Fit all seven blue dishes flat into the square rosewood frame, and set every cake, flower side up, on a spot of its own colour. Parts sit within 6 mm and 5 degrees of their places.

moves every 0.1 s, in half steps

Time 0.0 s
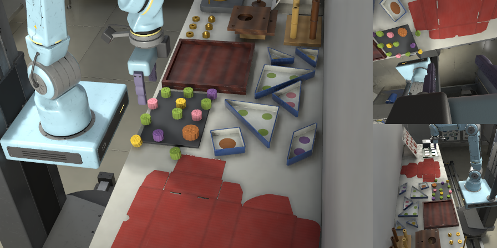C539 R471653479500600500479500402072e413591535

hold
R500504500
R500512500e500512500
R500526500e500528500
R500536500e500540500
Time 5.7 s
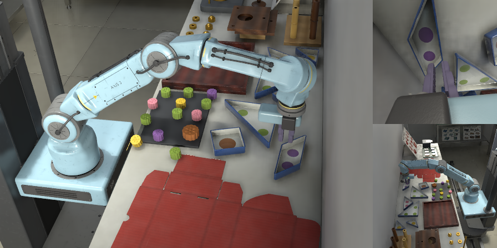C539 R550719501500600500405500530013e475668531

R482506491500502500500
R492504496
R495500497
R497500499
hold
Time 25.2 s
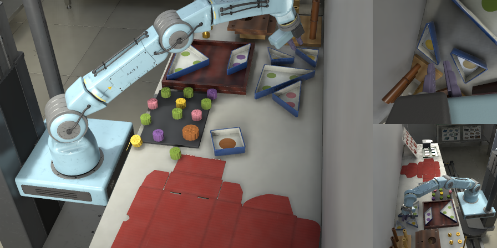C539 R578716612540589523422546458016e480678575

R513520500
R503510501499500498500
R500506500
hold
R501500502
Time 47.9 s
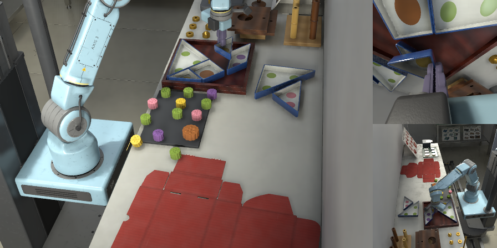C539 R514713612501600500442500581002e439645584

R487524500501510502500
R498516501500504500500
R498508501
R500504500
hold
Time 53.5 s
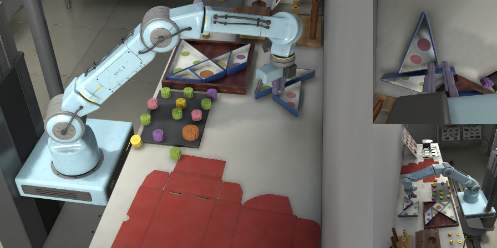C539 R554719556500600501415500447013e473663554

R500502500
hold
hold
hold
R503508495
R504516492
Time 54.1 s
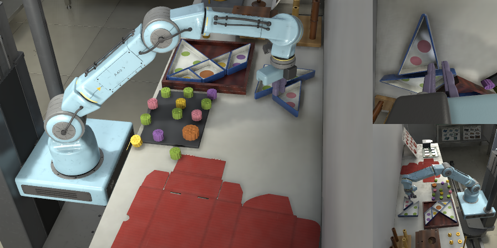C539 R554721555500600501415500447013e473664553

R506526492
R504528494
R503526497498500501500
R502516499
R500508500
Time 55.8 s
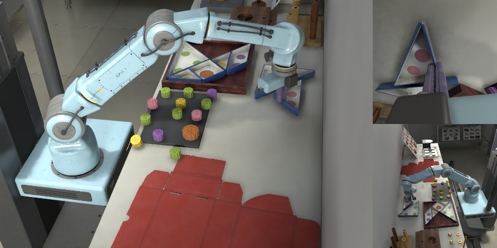C539 R555725554500600500415499447002e475665553

R498444501500496500500
R497426503500490500500
R489434512502472499500
R483458520502452499500
R478478524500440500500
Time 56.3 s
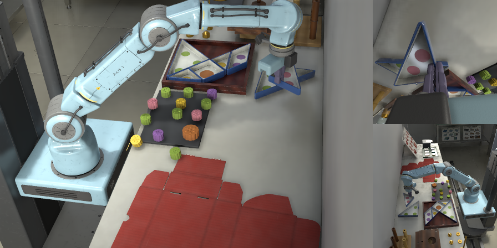C539 R552710557500600500433500426002e472662553

R476492525500436500500
R476500525500434500500
R475500525500434500500
R476498529500434500500
R475498527500434500500
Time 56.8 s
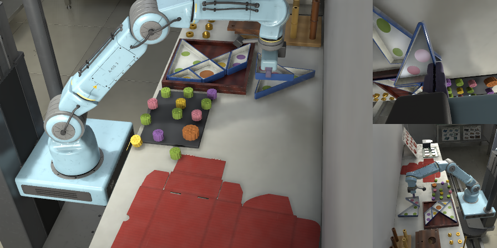C539 R545710564499600500490500400002e466656553

R476500525500436500500
R476500525502436499500
R477498526502434499500
R476498525500436500500
R475500525500436500500
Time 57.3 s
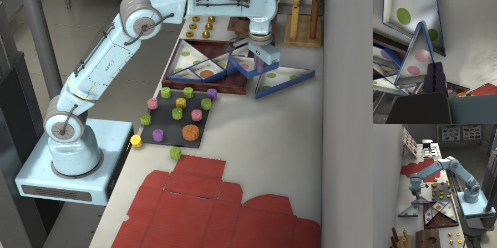C539 R539710571499600500551500414002e461652552

R475498527500436500500
R477498526500434500500
R476500525502436499500
R476498525502438499500
R478502524500444500500
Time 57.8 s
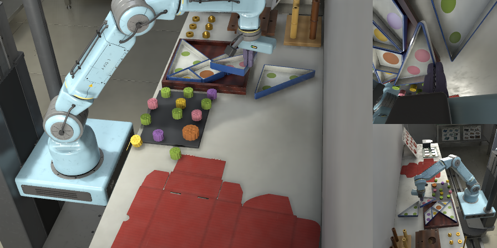C539 R532710578500600500591500459002e457649551

R483516518500454500500
R487528511500468500500
R494526506500484500500
R499520503500494500500
R500512500
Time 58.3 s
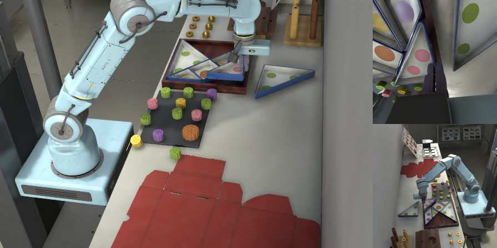C539 R530716580500600499598500479002e456648550

hold
hold
R500500500
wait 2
R500502500
R501506502
R499508503499500503500
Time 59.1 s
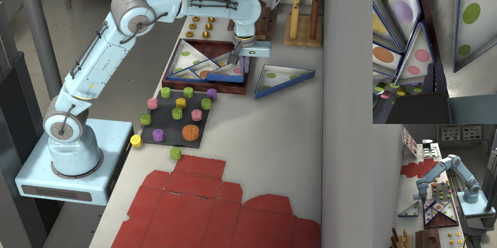C539 R530718580500600499598500479002e457649550

R499510503
R499510503
R497508503
R497506505
R499508504
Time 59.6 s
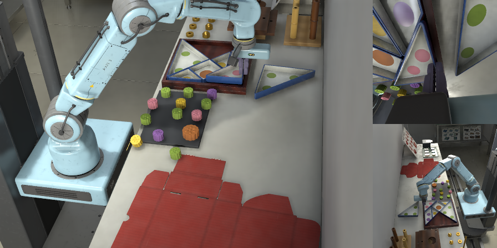C539 R529720581499600499598500479002e457649551

R498510501
R499510498
R500508500
R500510500
R500510500
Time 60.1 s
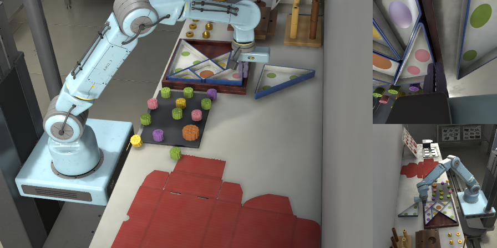C539 R529723581499600499598501479002e458650551

R499510498
R500508500
hold
hold
R500500500500500500500
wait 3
R500500500500500500510
hold
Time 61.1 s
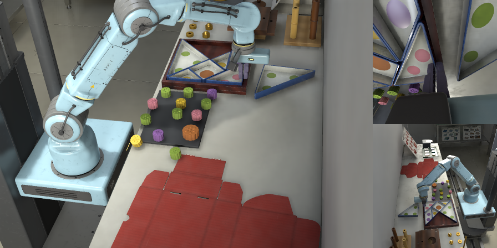C539 R529724581499600499598500479008e458650551

hold
hold
hold
hold
R498490501
R498476501500500500497
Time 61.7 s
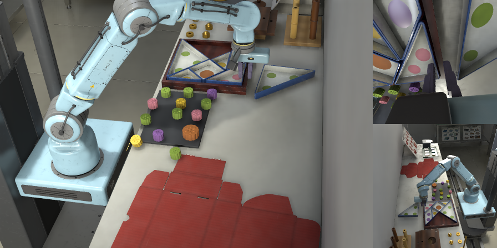C539 R529722581499600499598501479016e458649551

R506458498500504500500
R518452496500514500500
R539466491500532500500
R558488485500548500500
R572500481500558500500
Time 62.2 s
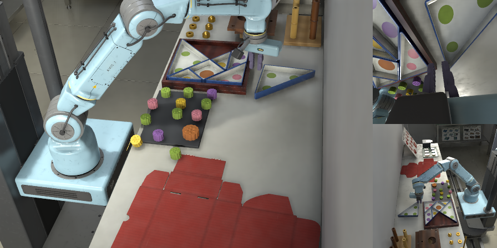C539 R537714579499600499590500457013e461652553

R576500481500564500500
R577502483500564500500
R570504483500560500500
R556514486500548500500
R541524489500534500500
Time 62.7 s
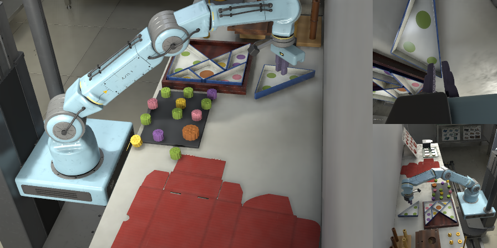C539 R557716575499600500551500414013e477669558

R522524495499518498500
R508518499
R500510500
R500506500
R500502500
hold
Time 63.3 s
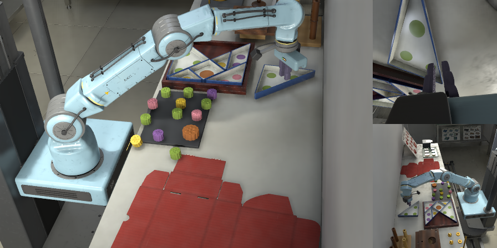C539 R559719574500600500547500412013e480672558

hold
hold
R503508503
R508518504
R508526506501500502500
R508528504
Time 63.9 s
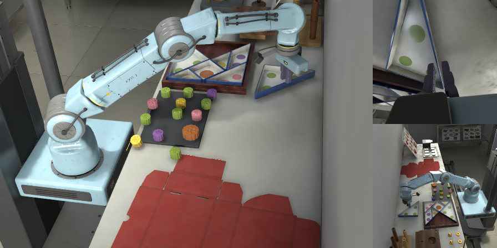C539 R560724575499600500547501412013e481675558

R505524503
R501518502
R500508500
hold
R500500500500500500487
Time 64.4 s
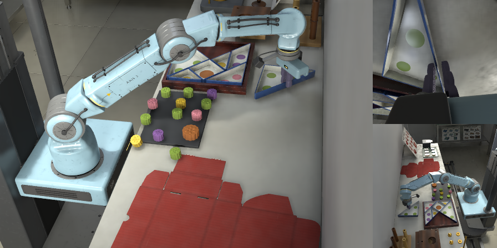C539 R561727575499600500547500412013e482676558

hold
hold
hold
hold
hold
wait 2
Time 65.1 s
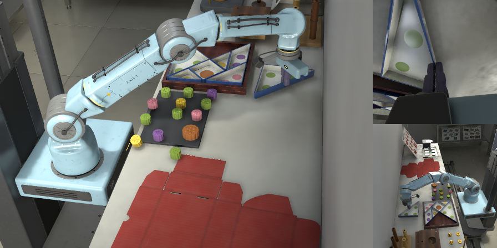C539 R561727576499600500547500412003e482676558

R500486500
R500468500
R496440501500496500500
R492422507500490500500
R477430526500472500500
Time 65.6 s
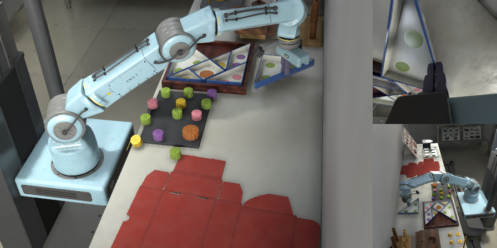C539 R560715576499600500550500414003e481675560

R466454545500452500500
R457476554500440500500
R454492557500434500500
R454498559502434499500
R455498561503432501500
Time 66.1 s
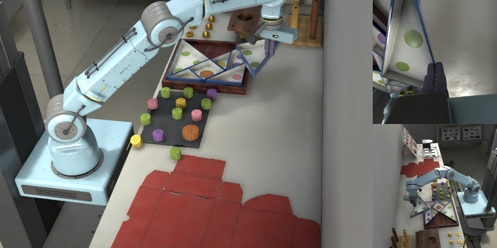C539 R548709591500600499589500454003e472664563

R454498559500434500500
R452498560500432500500
R450498560500432500500
R452498560500434500500
R453498562501432502500
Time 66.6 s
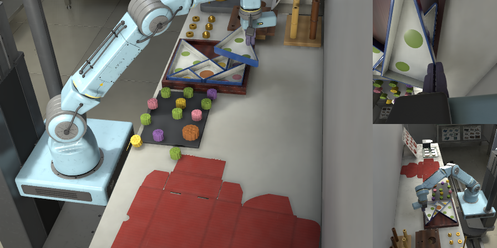C539 R535709607500600499598500518003e465657566

R455498557501434502500
R452500560502432499500
R452498560502434499500
R454498559500434500500e495498510
R454500559500434500500
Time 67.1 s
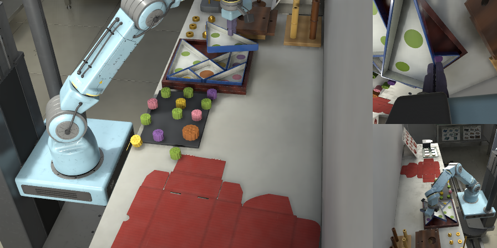C539 R522709623501600500567500574003e461655569

R454498557501434502500
R457502554501438502500
R466520543500454500500
R478534528500470500500
R490532514500484500500
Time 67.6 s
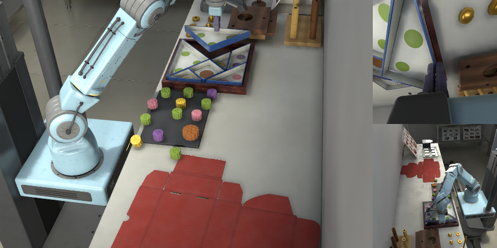C539 R512712635501600500526500597003e461655573

R495522504500494500500
R498510501
R500504500
hold
hold
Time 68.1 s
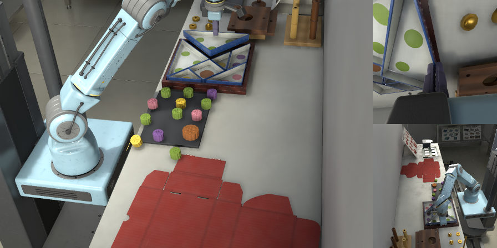C539 R511717637501600500521500598003e461656573

hold
R502502499498500501500
R504506499497500499500
R502508499497500499500
R500508500
R499510498
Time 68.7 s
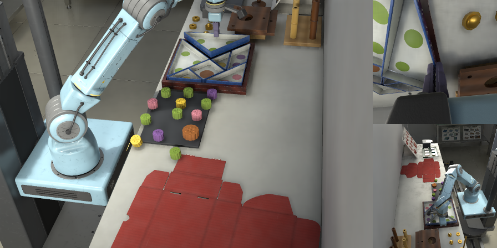C539 R512718636501600499521501598003e462656573

R498508494
R498506492
R498506494
R499506498
R500508500
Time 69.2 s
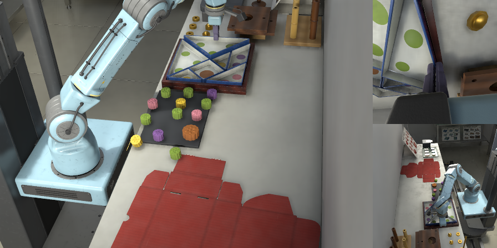C539 R512721635501600499521501598003e462656572

R500510500
R500510500
R500510500
R500510500
R500508500
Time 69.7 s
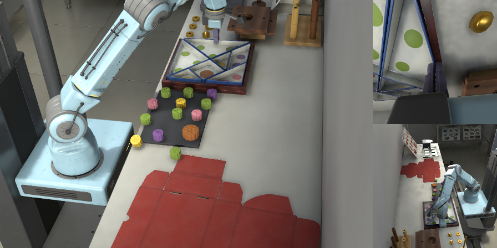C539 R512723635501600499521501598003e463657572

hold
hold
R499502498499500498510
hold
R500502500
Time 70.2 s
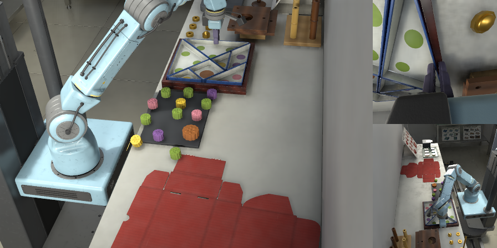C539 R512724635501600499521501598014e463657572

hold
hold
hold
R499486498
R498468494500500500522
